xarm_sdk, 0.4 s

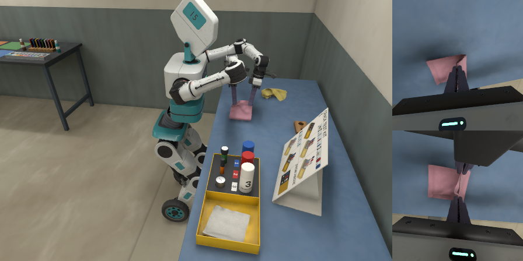R 330 1 106, 13 -11 -99, -3 -99 11, 2. L 424 -1 107, -16 -10 -98, -3 -99 10, 4. Base. Camera 331 -1447 888, -14 81 -57, 99 16 -1
right.set_servo_cartesian([330.4, 1.4, 106.2, 173.9, -7.8, -0.7])
right.set_gripper_position(16)
left.set_servo_cartesian([423.8, -0.6, 106.6, 174.0, 9.0, -2.5])
left.set_gripper_position(26)
base.move(0.0, 0.0, 0.0)

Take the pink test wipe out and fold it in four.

right.set_servo_cartesian([331.5, 38.4, 84.9, 171.3, -7.8, -0.4])
right.set_gripper_position(0)
left.set_servo_cartesian([425.3, 36.6, 84.9, 171.2, 9.1, -3.0])
left.set_gripper_position(36)
